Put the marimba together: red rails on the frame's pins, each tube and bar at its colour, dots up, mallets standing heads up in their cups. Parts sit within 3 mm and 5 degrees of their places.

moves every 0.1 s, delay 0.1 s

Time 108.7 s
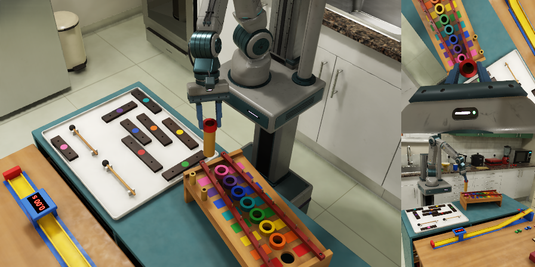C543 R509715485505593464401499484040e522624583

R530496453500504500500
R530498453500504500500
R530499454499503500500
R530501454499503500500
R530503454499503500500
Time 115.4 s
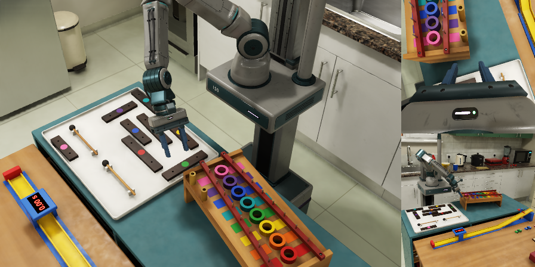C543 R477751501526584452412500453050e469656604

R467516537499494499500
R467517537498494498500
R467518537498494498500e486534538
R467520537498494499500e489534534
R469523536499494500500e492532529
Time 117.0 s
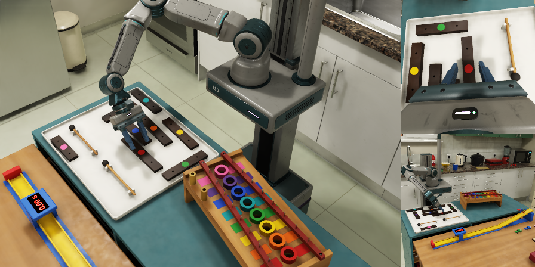C543 R446780537539580454423500436050e458692634

R500514501
R500519501
R500520501
R501516500
R500511500
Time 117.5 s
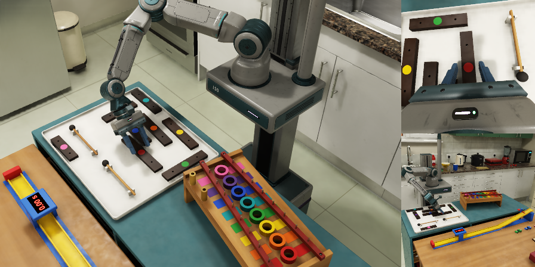C543 R446788538539580454423500436050e456698633

R500505500
R500502500
hold
R500500500500500501460
R500500500500500501460
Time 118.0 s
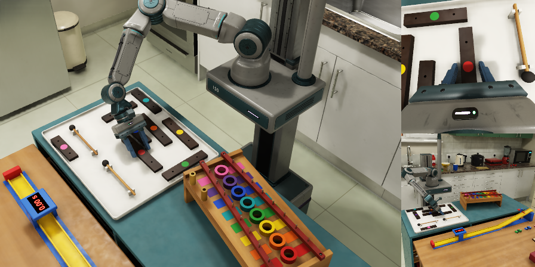C543 R446790537538580454423500436050e456699633

R500500501500500500460
R500500500500500500490
R500500500500500500490
R500500500500500500490
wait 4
R500490500
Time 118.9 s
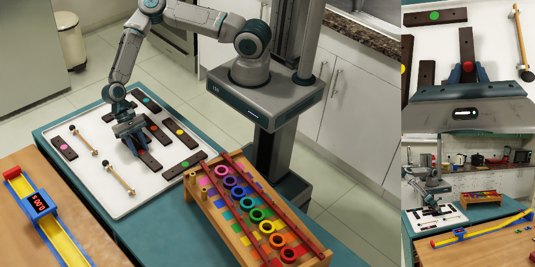C543 R446790538538580454423500436035e456698633

R500478500
R500463500
R502452499500501499500e509473507
R507449492500503500500e511468505
R514451484500506500500
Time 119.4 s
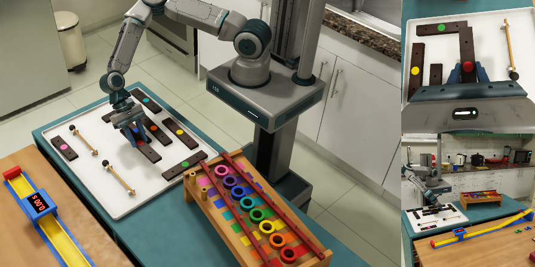C543 R446773537538580454422500437035e460685635

R521458474500509500500
R527466468500512499500
R531473464500514499500
R533477462499515500500
R534481461499516500500
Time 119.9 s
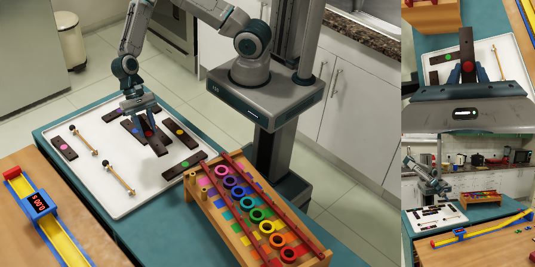C543 R459754521527580447411500454035e467664626

R535484460500516500500
R535487460500515500500
R535488460500516500500
R534490460500516500500
R534492460500516500500
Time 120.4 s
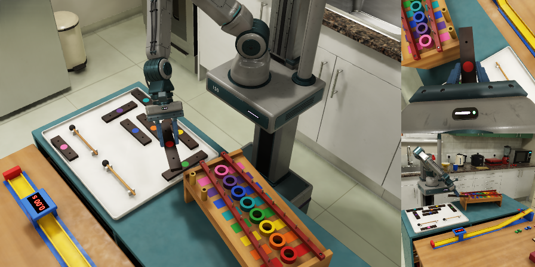C543 R478746499510580441401500483035e483642599

R532494464500514500500
R528494469500513500500
R525495472500512500500
R522496474500510500500
R521497477500509501500
